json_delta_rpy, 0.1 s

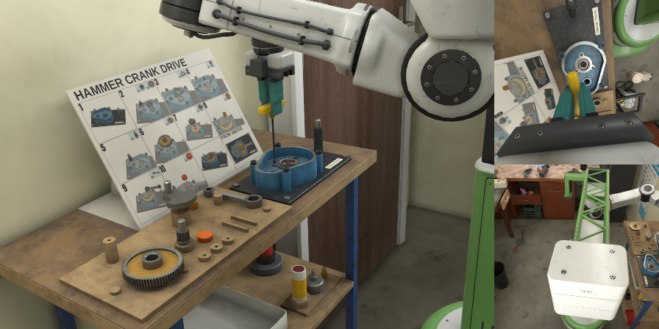R 127 -482 1026, 0 0 -100, -6 100 0, 15. Base. Camera 983 283 1376, -65 -65 -38, -68 73 -7

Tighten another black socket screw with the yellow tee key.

{"arm": {"position": {"x": 0.2, "y": 0.2, "z": -1.4}, "grip": 0.00}}
